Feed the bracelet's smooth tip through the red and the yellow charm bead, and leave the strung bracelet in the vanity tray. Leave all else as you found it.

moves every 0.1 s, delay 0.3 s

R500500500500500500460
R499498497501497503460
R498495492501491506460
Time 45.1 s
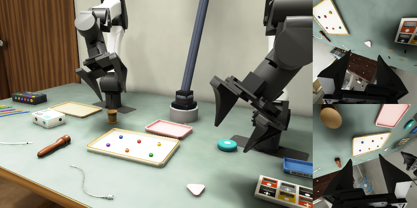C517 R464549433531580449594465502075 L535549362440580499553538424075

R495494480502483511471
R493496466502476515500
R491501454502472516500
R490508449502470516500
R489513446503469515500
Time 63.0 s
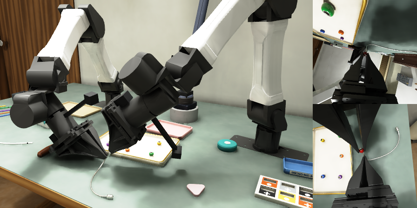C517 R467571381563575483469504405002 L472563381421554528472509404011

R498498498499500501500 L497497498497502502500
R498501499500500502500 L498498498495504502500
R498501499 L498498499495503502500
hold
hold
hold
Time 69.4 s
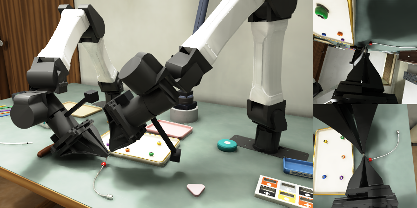C517 R469569381566573483471504404002 L471563381421553531465502406003

L499497501500501501522
hold
hold
hold
L500497501
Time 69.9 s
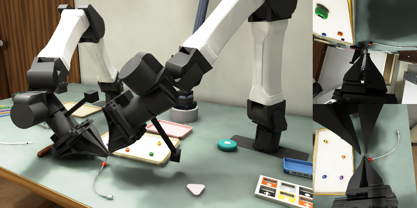C517 R468569381566573482471504404002 L471563381421553531465502406022

L504490499
L510481500499501499500
L522477508498500491500
L531478519496499483500
L537486531494498478500
L538494541492499475500
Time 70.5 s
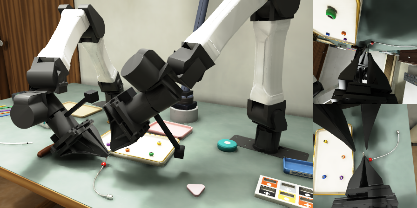C517 R468569381566573482471504404002 L476560383425558531465504407025

L536506544490500475500
L532514541488500476500
L526519533488500481500
L519521524490501487500
L512519514494501493500
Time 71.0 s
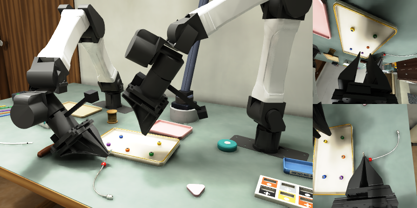C517 R468569381566573482471504404002 L494561402455587521468506406025

L509517507
L505513503
hold
hold
hold
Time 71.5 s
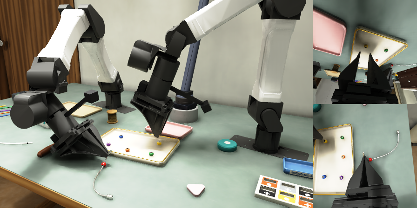C517 R468569381566573482471504404002 L499567408464592514467501406025

L501502500
L500500500500500500500
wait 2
L500506498499500499500
L501512497498500498500
L502515498
L502516497
L502514498
L501512498
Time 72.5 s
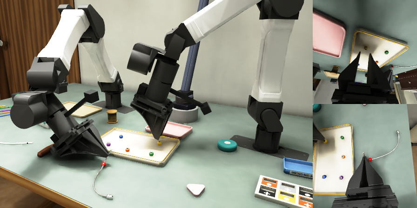C517 R468569381566573482471504404002 L498569408465593513467501406025

L501509498
hold
hold
hold
hold
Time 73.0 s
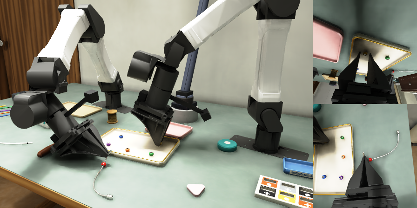C517 R468569381566573482471503404002 L499573408466593513467501406025

hold
L499502498
L498500499500500500500
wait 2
L498500499499500500497
hold
L498500499500500500497
hold
L498500500500500500497
hold
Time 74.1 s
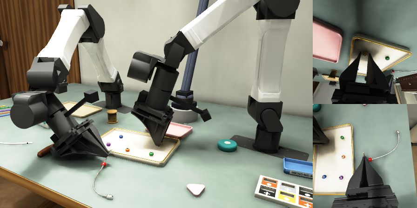C517 R468569381566573482471503404002 L499573408466593513467501406019

L498500499499500500497
hold
L498500499500500500497
L498500499
hold
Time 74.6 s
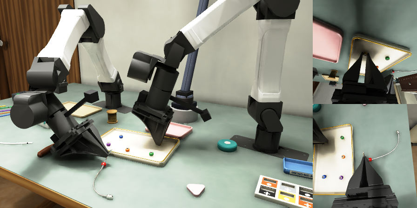C517 R468569381566573482471503404002 L499573408466593513467501406013

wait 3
L502493497502500502500
L504485493504500504500
L499477484507500510500
L491474477510500514500
L481474471511501518500
L472476469510501521500
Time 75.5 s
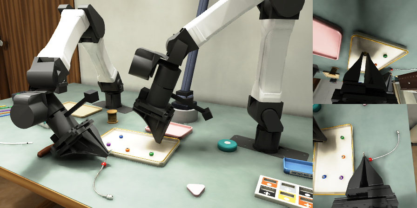C517 R468569381566573482471503404002 L499569406462591516467503405011

L466480467508501522500
L463484467507502522500
L463492468505502521500
L465498471503502520500
L466499477501501517500
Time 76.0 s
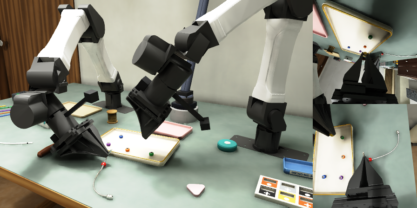C517 R468569381566573482471503404002 L489560392438573529466508406011

L470499484501501512500
L478503492500500506500
L485504496
L491502497
hold
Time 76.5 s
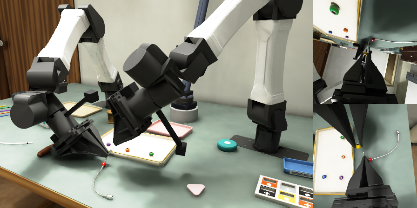C517 R468569381566573482471503404002 L474559381422553533462502408011

L494498498
L495498498
L496498499
L497498499
L498498499
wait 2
R498501499501502501500 L499499498501497499500
R497501498503504501500 L500500496502494498500
R497501498503503501500 L500500496502495498500
hold
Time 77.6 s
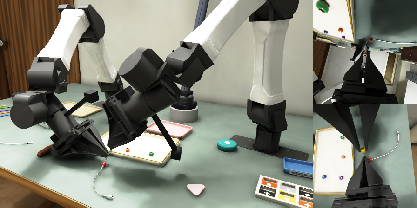C517 R468569381566573482471503404002 L472560381421552533462502407011

hold
hold
R499499499
R499499499500500500500 L499498500
hold
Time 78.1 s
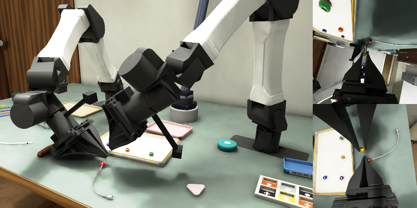C517 R468570381566573483468506405002 L472561380421553531466505406011

hold
R501495499500501498500
R503492498500502495500
R504490498500502494500
R503491498500502494500
R502492498500502495500
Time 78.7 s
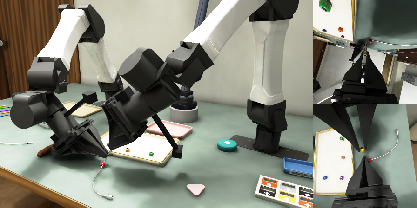C517 R469569380567572482467507406002 L472561380421553531466505406011

R502493498
hold
R499496499500501498500
hold
hold
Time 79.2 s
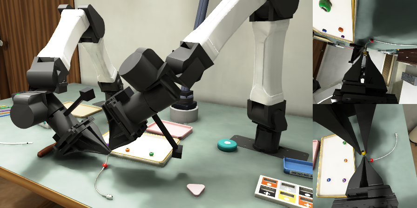C517 R470567380570569482467509406002 L472561380421553531466505406011

hold
R500497499500500499500
hold
hold
hold
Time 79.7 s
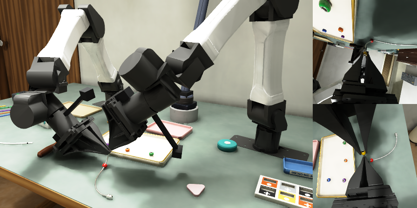C517 R470567380570569482467509406002 L472561380421553531466505406011

hold
L500498499500499500505
hold
hold
hold
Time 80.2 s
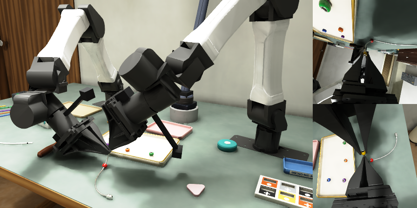C517 R470567380570569482467509406002 L472561380421553531467505406016

hold
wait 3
L500498500500500500484
hold
L499498500
hold
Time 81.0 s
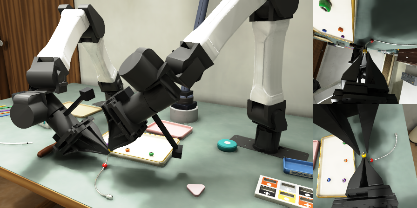C517 R470567380570569482467509406002 L472561380421553531467505406016

hold
hold
R500497499500500499518
hold
hold
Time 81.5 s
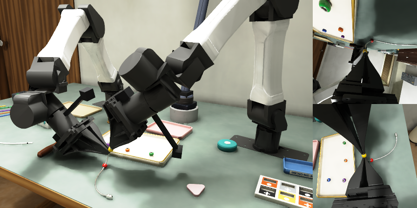C517 R470567380570569482467509406002 L472561380421553531466505406003

hold
hold
hold
hold
hold
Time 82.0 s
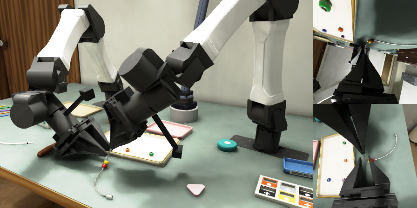C517 R470567380570569482467509406020 L472561380421553531466505406003

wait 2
R494492503500501501500 L499489493498497499500
R487487507500502503500 L499480486496494497500
R479479512499504505500 L499469479495494495500
R473472517499505506500 L501462474496494495500
R468468523499507507500 L502462469496494494500
R466468527500508508500 L503467468497493493500
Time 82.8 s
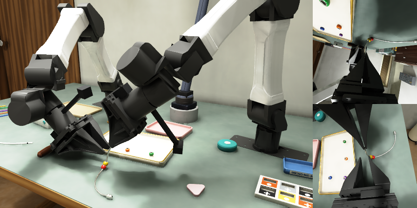C517 R467565381569570481465509407020 L472558377422557526471504404003

R467472529501508509500 L502468469497494492500
R470475527501508509500 L502469470497494492500
R475480524502508508500 L503473472497494491500
R480484520502508506500 L504478476497493491500
R486490513501506505500 L502481487498494492500
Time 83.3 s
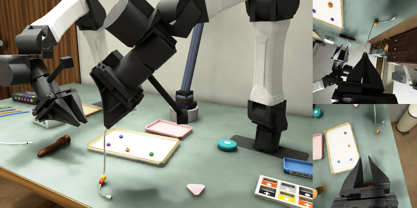C517 R452552390557577472452503412020 L473541364427566516480502402003

R491494507501504504500 L500482496498494492500
R496497504501503503500 L500482498498493492500
L500481502498494493500
L502476508498499497500
L506473515499503500500
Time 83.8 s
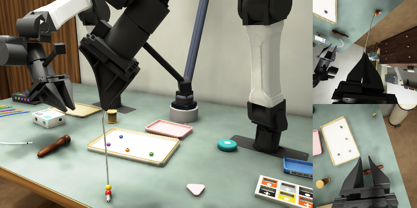C517 R445547396547582468444499417020 L474529357435576505491500400003

L511483520500503499500
L517491526500502498500
L519492532499502500500
L520492538499502502500
L520493540499503502500
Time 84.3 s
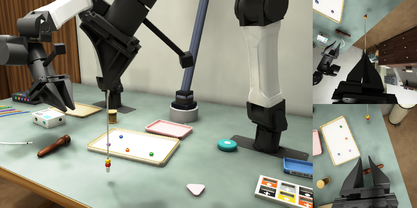C517 R444547396547582468444499417020 L476522364439579506490499401003

L522497542499503502500
L522499542499502501500
L522500542499502501500
L521498540499503501500
L520498538499503501500
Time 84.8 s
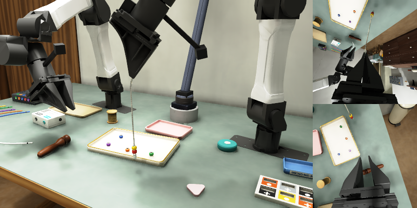C517 R444547396547582468444499417020 L486520381438578509485499401003

L517499533500502502500
L515502528500502501500
L512505521500502501500
L507507515499503501500
L495509505500503500500
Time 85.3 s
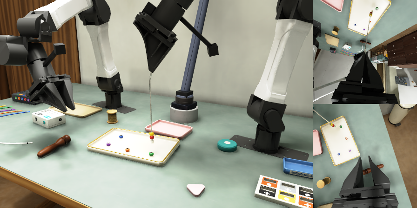C517 R444547396547582468444499417020 L495521400439578512480499402003

L481511497500503499500
L470516494500503498500
L464520493499503498500
R498497502 L461523495498502499500
L462528498498502499500
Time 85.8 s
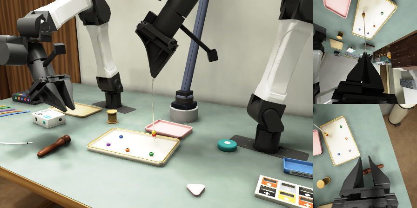C517 R444547396547582468444499417020 L493527404443581515474500403003

L465537503498501498500
L471544510499501497500
L478548520499501496500
L487550527499501495500
L500548529499502496500
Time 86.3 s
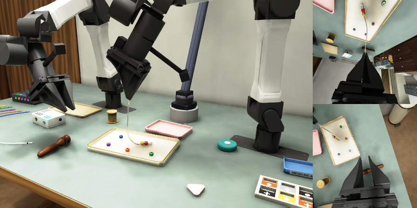C517 R444547396547582468444499417020 L477542404447583515472499404003

L512544525499502497500
L518535517
L517525510499501499500
L513515504
L508508502500500502500
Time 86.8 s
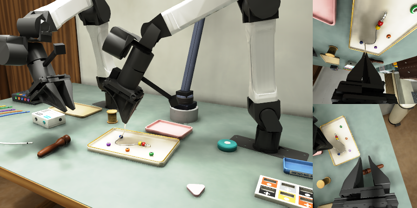C517 R444547396547582468444499417020 L476561415451586516469500405003

L503502501501500502500
hold
hold
hold
R500497502500500500500 L500499501500500501500
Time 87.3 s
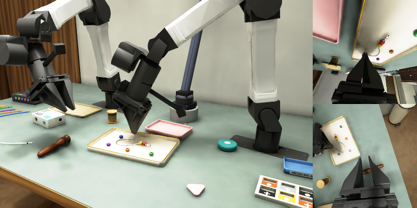C517 R444547396547582468444499417020 L481568417453587517468501405003

L500499500
R500497501
hold
hold
hold
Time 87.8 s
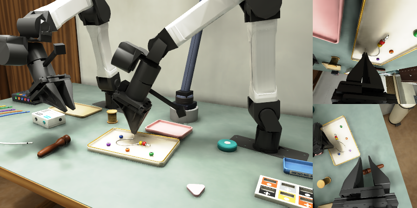C517 R445547396547582468444500417020 L481568417453587516468501405003

hold
hold
hold
hold
hold
